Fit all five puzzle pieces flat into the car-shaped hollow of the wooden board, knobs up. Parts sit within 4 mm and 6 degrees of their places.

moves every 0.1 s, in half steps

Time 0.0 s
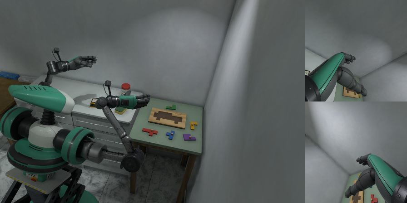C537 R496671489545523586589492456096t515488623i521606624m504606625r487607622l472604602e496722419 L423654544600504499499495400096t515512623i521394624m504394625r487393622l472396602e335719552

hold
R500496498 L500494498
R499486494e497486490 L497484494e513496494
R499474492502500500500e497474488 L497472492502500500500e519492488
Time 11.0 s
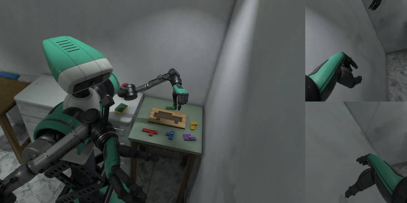C537 R506614327593523471472492404096t515488623i521606624m504606625r487607622l472604602e407642323 L554691490502585447474551582015t515474624i515432625m506457574r490460566l479461559e480707546

L502582570527524469500e478492523
L502582570526524467500
L501586566526524467500
L501588562529524469500
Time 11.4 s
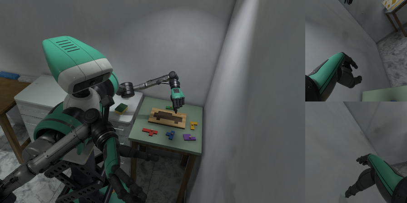C537 R506614327593523471472492404096t515488623i521606624m504606625r487607622l472604602e407642323 L555709505516591463499538593015t515474624i515432625m506457574r490460566l479461559e475706549

L500592556529524469500
L501598548526522467500
L500602540526522467500
L498608532527522469500
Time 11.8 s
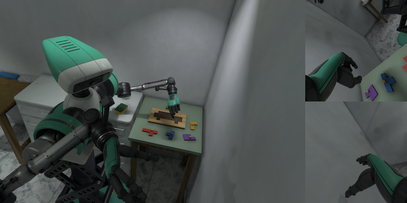C537 R506614327593523471472492404096t515488623i521606624m504606625r487607622l472604602e407642323 L556729517533592477521517596015t515474624i515432625m506457574r490460566l479461559e469708551

L496608523523520473500
L497606512516514480500
L499590506511508489500
L498568502506504495500
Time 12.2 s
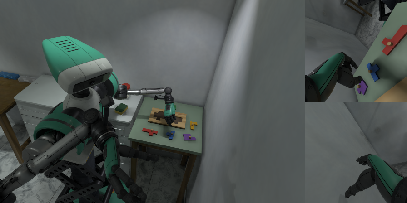C537 R506614327593523471472492404096t515488623i521606624m504606625r487607622l472604602e407642323 L556751520544589484533501594015t515474624i515432625m506457574r490460566l479461559e464712549

L500542500
L500524498
L500512500
L500504500
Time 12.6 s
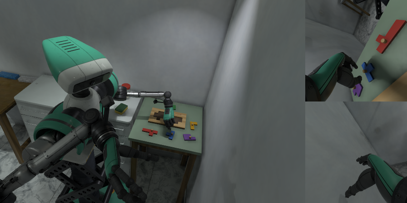C537 R506614327593523471472492404096t515488623i521606624m504606625r487607622l472604602e407642323 L556757520544588484534500594015t515474624i515432625m506457574r490460566l479461559e464713548

hold
hold
hold
L505508493
L510518485500502500500
